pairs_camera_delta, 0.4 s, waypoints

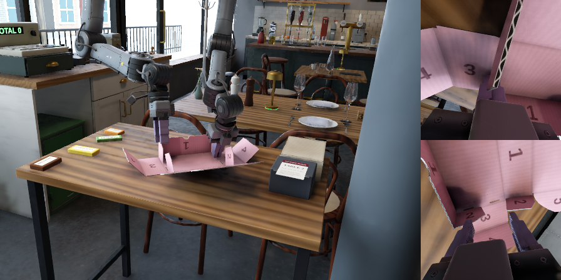R -158 -3 1140, 6 100 7, 36 5 -93, 66. L 22 45 1243, -19 73 66, -93 8 -35, 5. Camera 1305, 5 -94 -34

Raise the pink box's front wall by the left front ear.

R: position x=+1 y=+3 z=+3 rotation rx=+0.0 ry=+0.0 rz=-0.1 grip=+1 | L: position x=+1 y=+3 z=+4 rotation rx=-1.9 ry=-0.1 rz=-1.0 grip=+27
